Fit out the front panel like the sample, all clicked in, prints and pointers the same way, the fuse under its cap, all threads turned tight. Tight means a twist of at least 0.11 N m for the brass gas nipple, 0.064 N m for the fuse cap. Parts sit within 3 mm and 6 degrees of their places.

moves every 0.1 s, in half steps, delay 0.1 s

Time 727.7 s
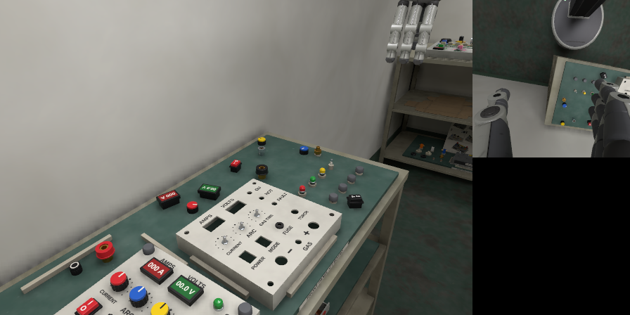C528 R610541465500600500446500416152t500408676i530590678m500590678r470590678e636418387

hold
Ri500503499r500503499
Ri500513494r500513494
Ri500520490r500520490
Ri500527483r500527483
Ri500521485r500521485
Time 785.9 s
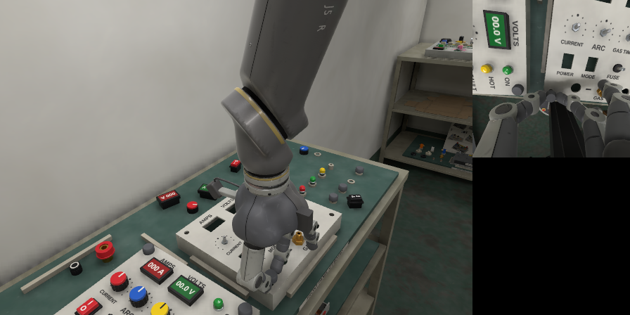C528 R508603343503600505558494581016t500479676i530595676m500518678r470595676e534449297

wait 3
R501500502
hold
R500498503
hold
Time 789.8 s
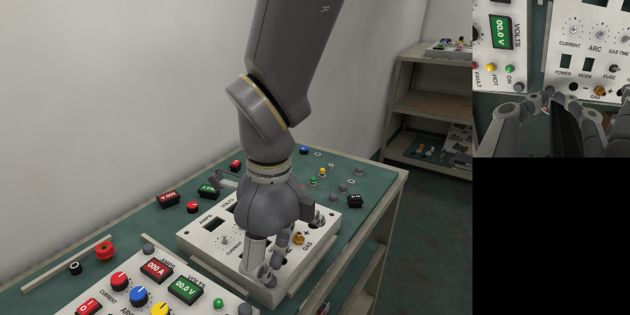C528 R509600344502600503557497582007t500484676i530624657m500514679r470625657e535446300

R500504500t500505500m500495499
R500506500t500502500m500498499
R500512500t500503499i500499502m500494498r500499501
R500518500i500495504r500496503
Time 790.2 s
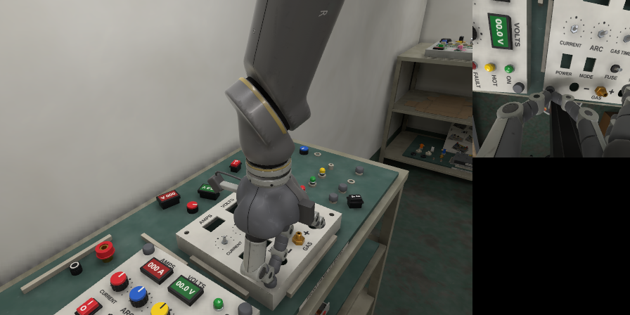C528 R509601344502600503557497582000t500488676i530624657m500509678r470625657e535447300

R500522500i500493506m500494498r500495505
R502526499t500505498i500492506m500490496r500495504
R500530500i500493505r500493506
R500534500t500504499i500493505r500493505
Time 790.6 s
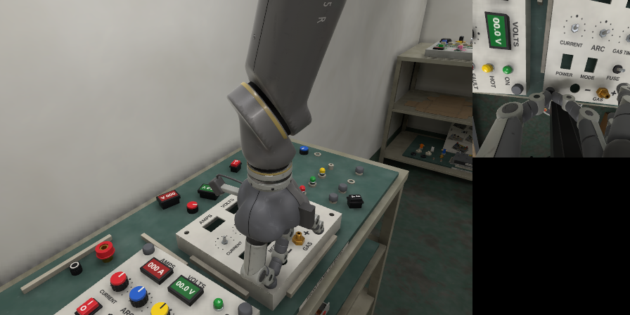C528 R509602344501600503557497582000t500489675i530618662m500510678r470620661e534447301

Ri500495504
Ri500495503r500498501
Ri500496503r500496502
hold
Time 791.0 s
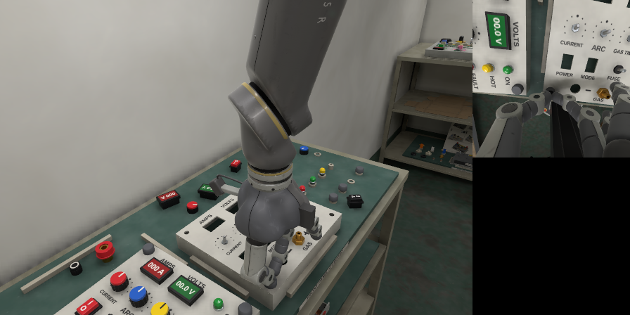C528 R509602344501600502557497582000t500489675i530609668m500511678r470612667e533448302

R500518500
R500494500
R506472508502498499500t500502500i500501499m500492498r500501500
R517458517502494499500t500494500i500507495m500504499r500507496
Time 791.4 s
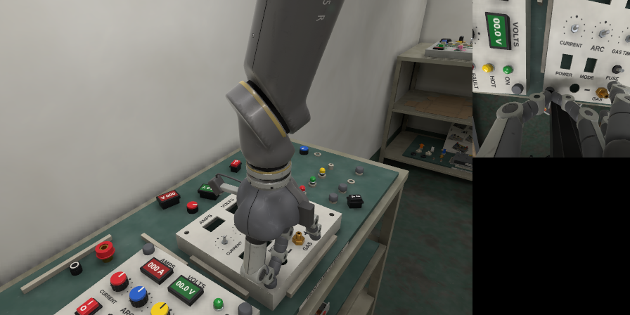C528 R508601344502600502557497582000t500489675i530608669m500508678r470609669e534447301

R538464539500488500500t500485500i500514490m500516500r500512491
R558482563500482500500t500483500i500514490m500519500r500513490
R569494583500480500500i500509492
R575498586500478500500r500505496
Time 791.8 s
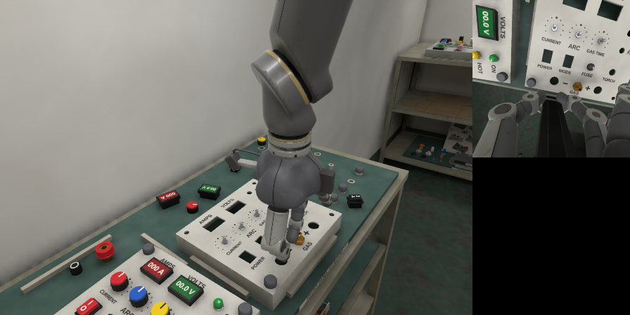C528 R518595355502600503548496588024t500475676i530623659m500523678r470622659e539440308

R576502585502478499500i500503497e509486592
R577506582502478499500i500503497e499500574
R574510579502478499500i500503497e493510563
R571516579502478499500i500503497e490516569
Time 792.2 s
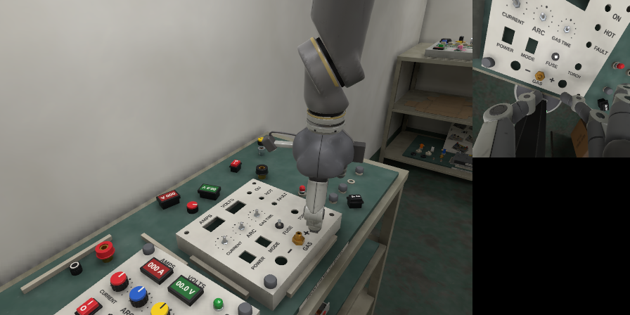C528 R535596373501600504532496595033t500471676i530620661m500527678r470625657e540436329

R568520578502478499500i500503497e501516585
R568520578502478499500i500503497e514512601
R570520577500478500500i500503497e525512604
R571522579500478500500i500507494e529516603
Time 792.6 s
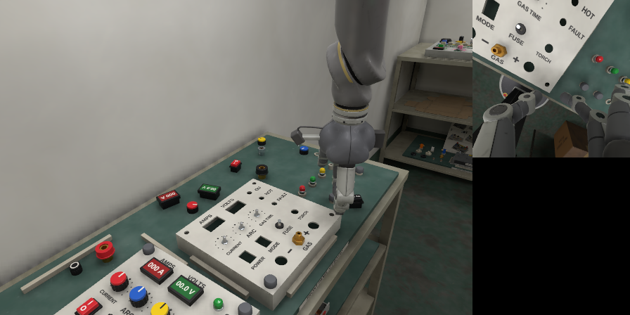C528 R550600391501600505516495599033t500471675i530618663m500527678r470625657e541439348

R566522573502480499500e529520591
R554522562503484500500i500507493e526520575
R536518540501490502500i500503497
R517510517500494500500i500502498
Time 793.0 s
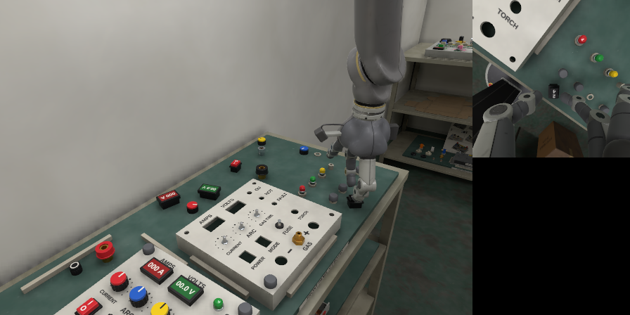C528 R564605405500600505503495600033t500471675i530623659m500527678r470625657e547443368

R505504506i500503498
R500502500i500504496
Ri500502498
hold
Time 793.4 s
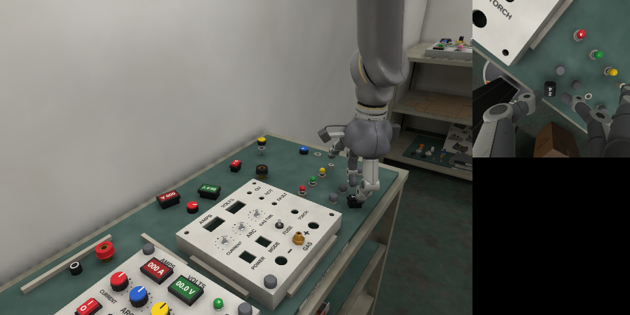C528 R565606407500600505501495600033t500471675i530624657m500527678r470625657e548445372

hold
hold
hold
R499500498
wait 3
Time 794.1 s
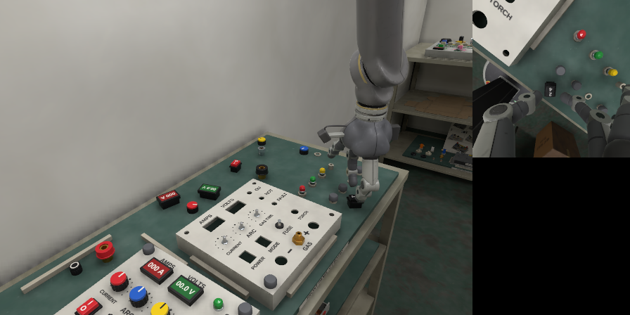C528 R564606407500600505501495600033t500471675i530625657m500527678r470625657e548445371

R500518500
R500536500
R500536500t500502500i500498502m500495499r500499501
R500524500i500499500m500497500r500499500
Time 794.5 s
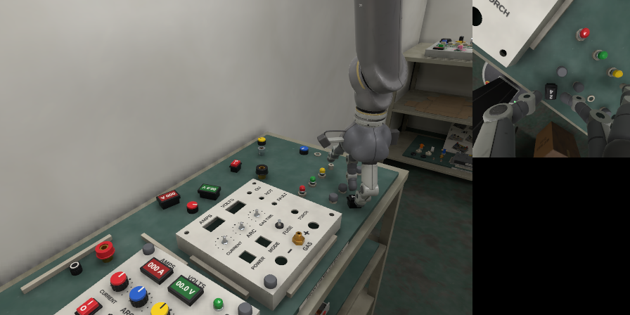C528 R564610406500600505501495600033t500471675i530625657m500527678r470625657e547448374

R500510500t500504500m500496500
Rt500504501i500501499m500497501r500501499
Rt500504500m500496500
R500500500500502500500t500504500m500496500
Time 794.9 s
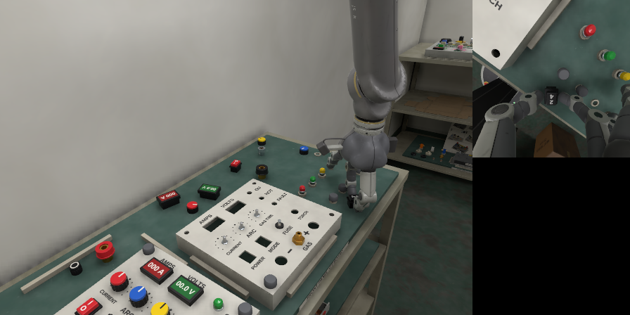C528 R564613406500600505501495600026t500474676i530624657m500523678r470620661e545451376

Rt500501500m500499500
Rt500504499i500498502m500494498r500501499
R500498500t500507498i500493506m500488496r500497502
R500490500t500510496i500493506m500485494r500493506
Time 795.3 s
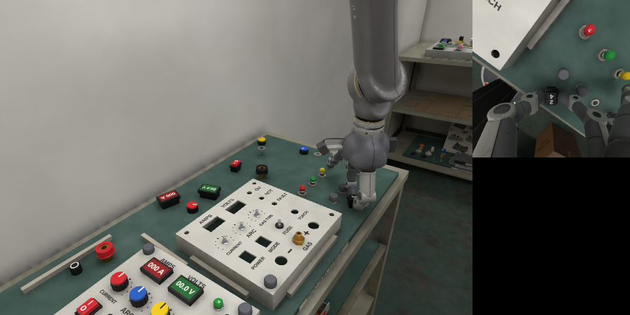C528 R564613406500600505502495600022t500476676i530624658m500521678r470622660e546451376

R499476498500498500500i500492506m500486495r500492506
R492454494501488502500t500510497i500492506m500486495r500494504
R480436485501474502500i500492506r500495503
R461434472498450501500i500492505r500493504
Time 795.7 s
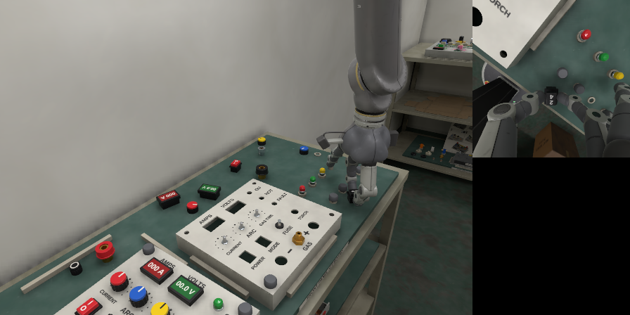C528 R563607406499600506498494600021t500477675i530615665m500521678r470612667e548445373

R442444462498428501500i500492505r500492505
R431466456497414503500i500492505r500492505
R427484454495408504500i500492505r500493504
R425494454495408504500i500492504r500496502
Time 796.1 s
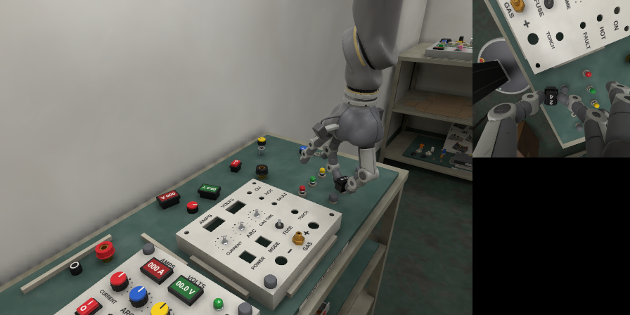C528 R552595398495600504450495586021t500477676i530605671m500521678r470603673e553434361

R422498453495408504500
R422500451495406504500r500498501e482506481
R422502451494406502500i500497501r500498501e474510478
R422502451494406500500
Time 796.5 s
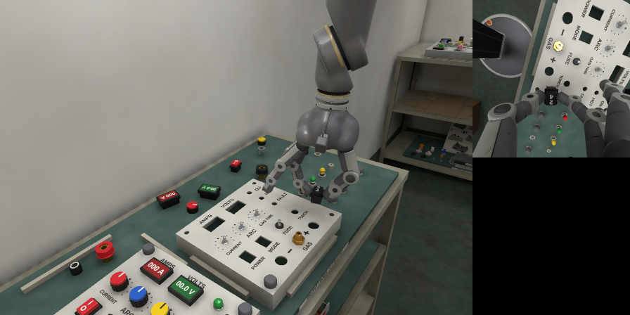C528 R533595386493600495403495523021t500477676i530597675m500521678r470599675e550434355

R423502452494408500500
R423510452494410500500
R425518454494412500500
R437524459496424498500
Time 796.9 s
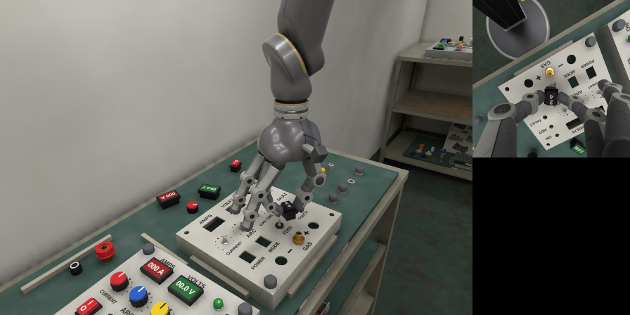C528 R518596376500599489408495461021t500477676i530595676m500521678r470598675e545437352

R452526470497442500500e463532490
R472522482498466501500e475522492
R488514492500486500500e489512499
Re497504503
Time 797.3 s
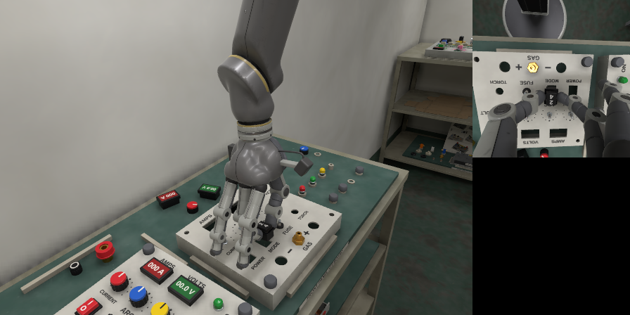C528 R507601369506599488435495425020t500477676i530595676m500521678r470598675e537444349

hold
hold
hold
R501502502
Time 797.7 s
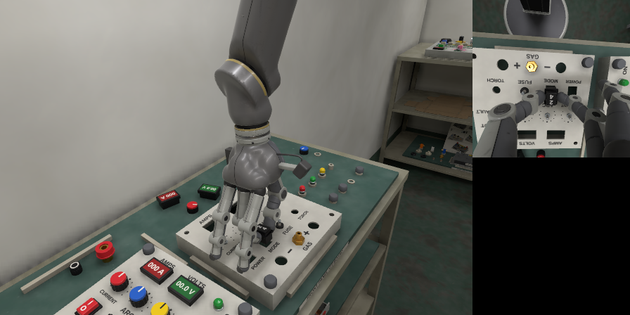C528 R507602369506599488436495423020t500477676i530595676m500521678r470598675e536445350

R501504502500502503500
R500506500
R500506500500500500500
R498506501
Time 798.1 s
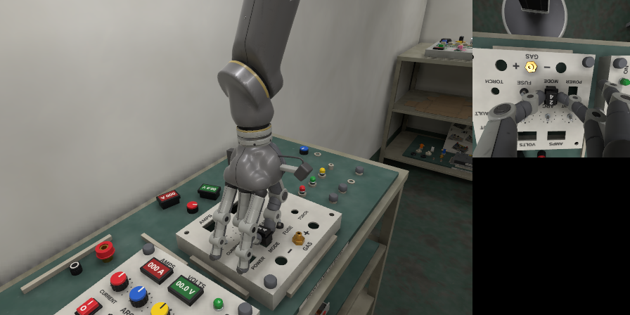C528 R507603369505599488435495424020t500477676i530595676m500521678r470598675e536445351

hold
R501502502504500505500
R503502497509502511500
R506504495510502512500
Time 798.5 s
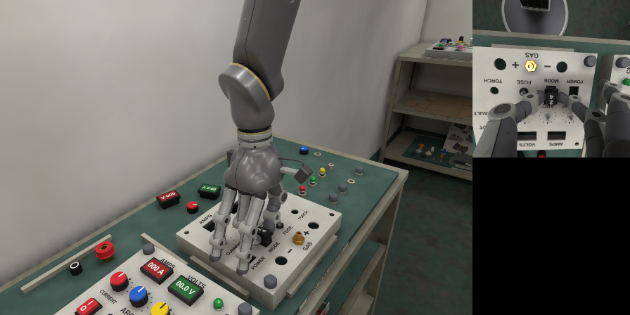C528 R507604369503599490435495424021t500477676i530595676m500521678r470598675e536445351

R506504495510500512500
hold
hold
hold
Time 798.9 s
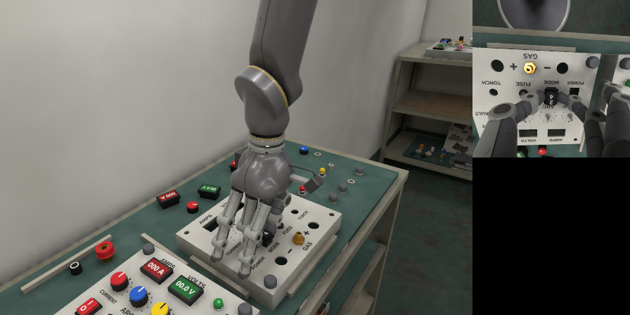C528 R507604369496600496435495424020t500477676i530595676m500521678r470598675e538443351

Rt500507498m500489497r500499500
Rt500502499m500496499
Rt500499500m500501500r500501500
Rt500498500m500502500r500501500
Rt500496500m500503499
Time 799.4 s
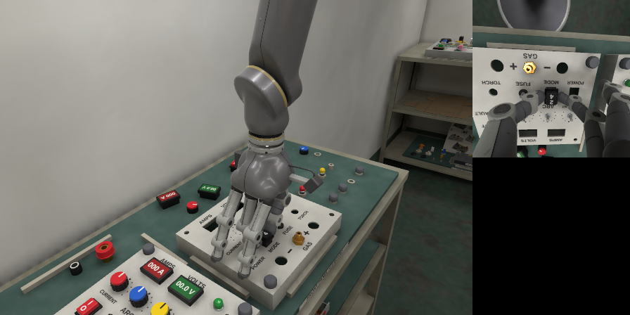C528 R507604369497600496435495424023t500476676i530595676m500522678r470597675e538443351

hold
hold
Rt500498500m500501500
R500498500t500498500
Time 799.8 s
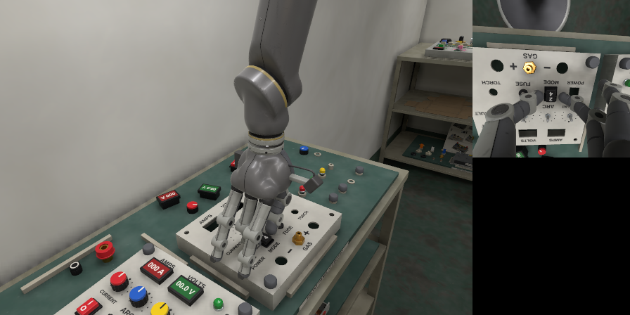C528 R507604369497600496435495424028t500473676i530595676m500525677r470598675e538443351

R499488498502500499500
R499478498503500497500t500503501i500530481m500498501r500527481
R499480498t500504500m500497501
R499490498t500505500m500496500
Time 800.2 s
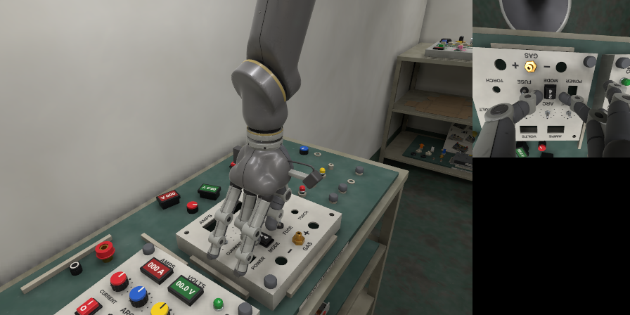C528 R507601368497600497435496424028t500473676i530612667m500524678r470612667e539441348

R500496500t500505500m500495500r500507494
Rt500505500m500495500
R500496500t500505500m500495500
Rt500505500m500495500
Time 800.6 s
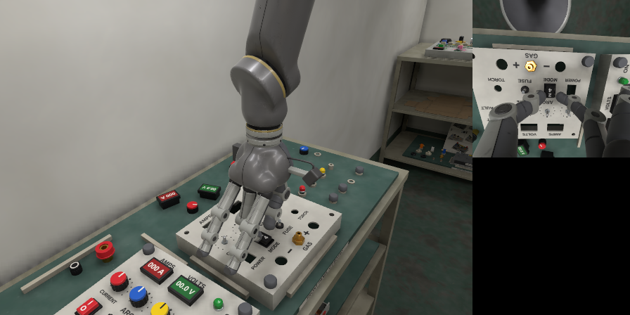C528 R507600368498600497435496424017t500479676i530624658m500519678r470624657e540440347

Rt500505500m500495500
R500502500t500505500m500495500
R500504500t500505500m500495500
R500504500t500505500m500495500
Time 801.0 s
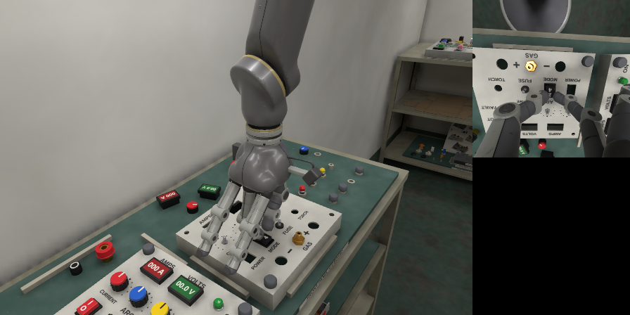C528 R507600368498600497435496424004t500485676i530624658m500512678r470624657e540440347

Rt500505500m500495500
R500504500t500505500m500496500
R500510500t500503499i500500499m500495498r500499501
R500516500t500507497i500497502m500489495r500494505
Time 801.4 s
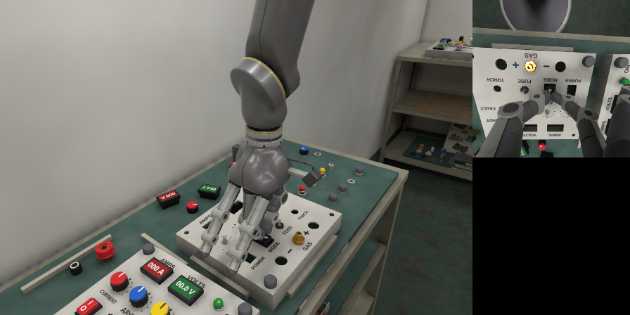C528 R507601368498600497435496424000t500489676i530624658m500509679r470624657e539441347

R501518502t500504498i500494505m500494497r500493506
R502524499t500506498m500489496r500492506
R502530499t500509496i500497502m500483493r500492506
R502532499i500497502r500492506
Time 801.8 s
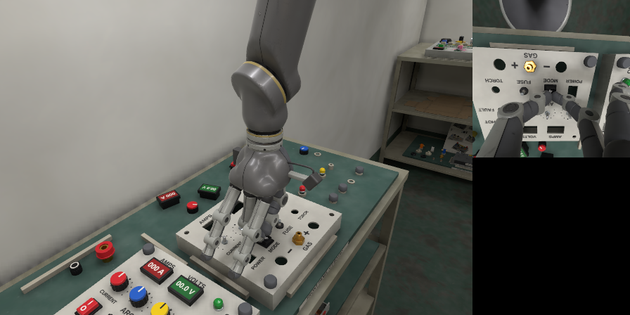C528 R507602368497600498435496424000t500490675i530615666m500510678r470616664e538442348

Ri500497502r500492505
Ri500499501r500492505
Rr500492505
Ri500501499r500492505
